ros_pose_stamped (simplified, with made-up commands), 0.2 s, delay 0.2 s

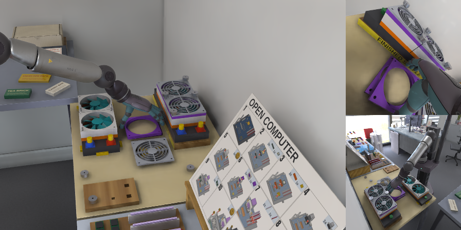R 663 143 22, 1 -9 -100, 99 -16 3, 96, tips 15 -24 116, 21 118 117, 4 118 118, -12 119 114, -28 113 96. Base. Camera 245 -1001 848, 36 76 -54, 91 -41 2
pose: {position: {x: 0.6625, y: 0.1434, z: 0.0221}, orientation: {x: 0.760, y: 0.648, z: -0.025, w: 0.039}}
gripper: {position: 0.0960}
thumb: {thumb_x: 0.0148, thumb_y: -0.0243, thumb_z: 0.1158}
index: {index_x: 0.0211, index_y: 0.1180, index_z: 0.1167}
middle: {middle_x: 0.0041, middle_y: 0.1184, middle_z: 0.1181}
ring: {ring_x: -0.0124, ring_y: 0.1190, ring_z: 0.1144}
little: {little_x: -0.0277, little_y: 0.1126, little_z: 0.0962}
base: {forward: 0.0000, left: 0.0000, turn_left: 0.000}

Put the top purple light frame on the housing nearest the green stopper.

pose: {position: {x: 0.6618, y: 0.1433, z: 0.0175}, orientation: {x: 0.760, y: 0.648, z: -0.025, w: 0.039}}
thumb: {thumb_x: 0.0148, thumb_y: -0.0203, thumb_z: 0.1188}
index: {index_x: 0.0211, index_y: 0.1130, index_z: 0.1197}
middle: {middle_x: 0.0041, middle_y: 0.1133, middle_z: 0.1211}
ring: {ring_x: -0.0124, ring_y: 0.1130, ring_z: 0.1184}
little: {little_x: -0.0277, little_y: 0.1077, little_z: 0.1002}
base: {forward: 0.0002, left: 0.0001, turn_left: 0.000}
